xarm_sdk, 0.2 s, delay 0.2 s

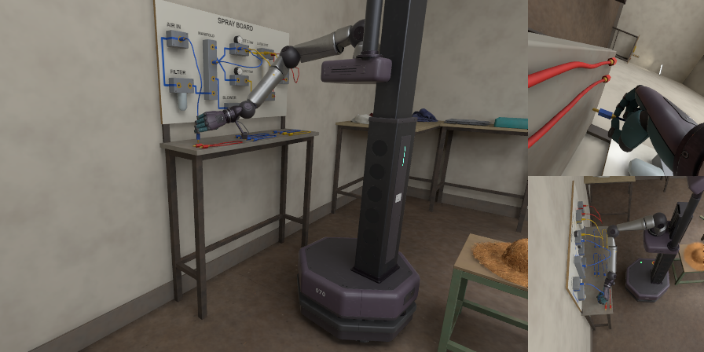R 495 527 836, 79 49 -36, -53 85 -1, 0, tips 18 35 106, 19 52 107, 7 44 70, -10 40 63, -21 39 56. Base. Camera -670 1207 996, 71 -66 -25, -67 -74 2
arm.set_servo_cartesian([494.5, 527.1, 835.6, -178.3, 69.0, -146.4])
arm.set_gripper_position(0)
arm.move_thumb(17.7, 35.4, 105.9)
arm.move_index(19.2, 51.9, 107.3)
arm.move_middle(6.6, 43.7, 70.5)
arm.move_ring(-9.8, 39.9, 62.6)
arm.move_little(-21.0, 39.4, 56.3)
base.move(0.0, 0.0, 0.0)

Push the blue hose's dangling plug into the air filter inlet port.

arm.set_servo_cartesian([494.3, 527.0, 860.1, -178.3, 69.0, -146.4])
arm.move_thumb(17.7, 40.5, 104.0)
arm.move_index(20.2, 47.9, 105.4)
arm.move_middle(6.6, 43.8, 65.5)
arm.move_ring(-9.8, 39.9, 58.7)
arm.move_little(-20.9, 39.9, 53.5)
